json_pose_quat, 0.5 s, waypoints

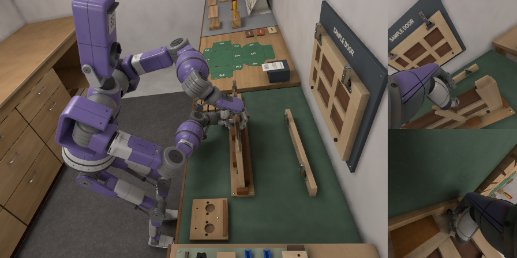R 570 160 42, 99 1 -11, -7 83 -55, 0, tips 18 41 105, 20 50 107, 6 45 63, -10 43 56. L 572 -121 266, 5 0 -100, -100 -6 -5, 22, tips 15 -28 124, 24 -65 125, 7 -65 125, -10 -40 66. Base. Camera 592 -816 908, -18 72 -67, 98 7 -19
{"right": {"position": [0.570, 0.160, 0.042], "rotation": [0.638, -0.217, 0.714, -0.190], "gripper": 0.000, "thumb": [0.018, 0.041, 0.105], "index": [0.020, 0.050, 0.107], "middle": [0.006, 0.045, 0.063], "ring": [-0.010, 0.043, 0.056]}, "left": {"position": [0.572, -0.121, 0.266], "rotation": [0.016, -0.728, 0.686, -0.017], "gripper": 0.022, "thumb": [0.015, -0.028, 0.124], "index": [0.024, -0.065, 0.125], "middle": [0.007, -0.065, 0.125], "ring": [-0.010, -0.040, 0.066]}, "base": [0.000, 0.000, 0.000]}

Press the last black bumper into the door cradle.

{"right": {"position": [0.572, 0.161, 0.041], "rotation": [0.636, -0.218, 0.716, -0.188], "thumb": [0.020, 0.058, 0.094], "index": [0.023, 0.036, 0.096], "middle": [0.006, 0.044, 0.064], "ring": [-0.010, 0.042, 0.056]}, "left": {"position": [0.574, -0.121, 0.264], "rotation": [0.018, -0.730, 0.683, -0.020]}}
